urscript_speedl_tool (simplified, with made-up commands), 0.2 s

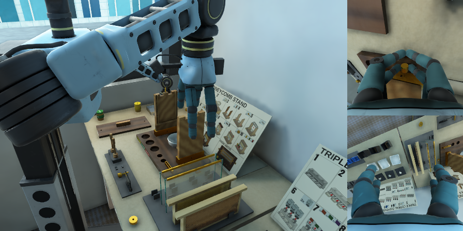R 44 250 459, 0 100 0, -15 0 99, 112, tips 19 -66 131, 19 66 131, -19 66 131, -19 -66 131. L -65 672 1164, -13 96 -26, 87 23 44, 0, tips 19 8 129, 19 -6 129, -19 -16 130, -19 14 131. Base. Camera 717, 0 48 88, 100 0 0

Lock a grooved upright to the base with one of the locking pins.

right: speedl(in_tool([0.000, 0.000, 0.000, 0.00, 0.00, 0.00]), a=5)
right: rq_move(0)
right: set_thumb([0.000, 0.000, 0.000])
right: set_index([0.000, 0.000, 0.000])
right: set_middle([0.000, 0.000, 0.000])
right: set_ring([0.000, 0.000, 0.000])
left: speedl(in_tool([0.000, -0.001, 0.005, 0.00, 0.00, 0.00]), a=5)
left: rq_move(255)
left: set_thumb([0.000, 0.000, 0.000])
left: set_index([0.000, 0.000, 0.000])
left: set_middle([0.000, 0.000, 0.000])
left: set_ring([0.000, 0.000, 0.000])
set_base([0.000, 0.000, 0.00])
